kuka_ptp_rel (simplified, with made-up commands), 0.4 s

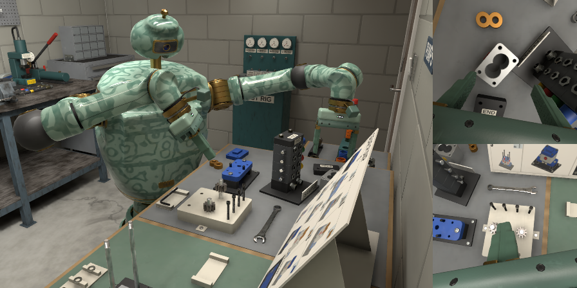R joints 112 30 -74 112 112 -89 -124, 516 -5 175, 34 47 -82, 82 -58 0, 0. L joints 130 60 -107 86 -109 111 -50, 558 379 123, 5 -12 -99, -63 -77 6, 87. Torso joints 204. Base. Camera 1229 -371 506, -82 44 -35, 48 88 0

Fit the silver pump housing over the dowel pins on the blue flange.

L: PTP_REL {A1 -4.35, A2 0.03, A3 0.55, A4 -2.58, A5 3.47, A6 -6.43, A7 -22.74}
